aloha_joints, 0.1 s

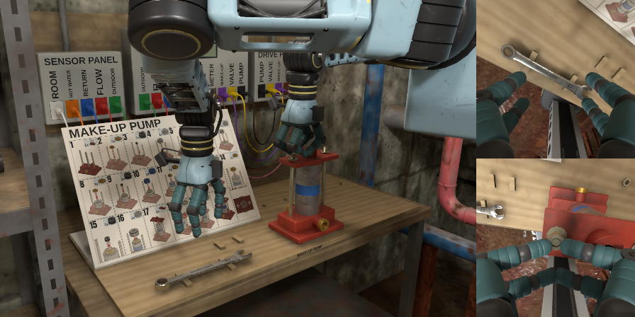R joints 82 21 -92 110 -100 87 4, 370 -3 203, 1 0 -100, -9 -100 -1, 7, tips 19 -11 108, 19 12 108, -19 6 107, -19 -6 108. L joints 99 52 -126 107 -94 60 -19, 438 238 122, 1 -1 -100, 29 -96 1, 68, tips 18 43 131, 19 -42 131, -19 -42 131, -19 42 131. Torso joints 793. Base. Camera -110 757 464, 63 -73 -28, -76 -65 0
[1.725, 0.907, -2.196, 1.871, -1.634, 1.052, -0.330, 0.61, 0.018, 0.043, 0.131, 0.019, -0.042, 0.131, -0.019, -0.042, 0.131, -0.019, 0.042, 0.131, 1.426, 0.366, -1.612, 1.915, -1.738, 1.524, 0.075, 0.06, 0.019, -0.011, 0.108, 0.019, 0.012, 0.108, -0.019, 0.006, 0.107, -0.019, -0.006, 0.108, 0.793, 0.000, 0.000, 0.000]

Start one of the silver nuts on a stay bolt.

[1.722, 0.905, -2.196, 1.867, -1.633, 1.050, -0.332, 0.61, 0.018, 0.042, 0.131, 0.019, -0.042, 0.131, -0.019, -0.042, 0.131, -0.019, 0.042, 0.131, 1.397, 0.326, -1.589, 1.858, -1.749, 1.538, 0.696, 0.00, 0.019, -0.005, 0.105, 0.019, 0.003, 0.102, -0.019, -0.001, 0.102, -0.019, 0.001, 0.103, 0.794, 0.000, 0.000, 0.000]
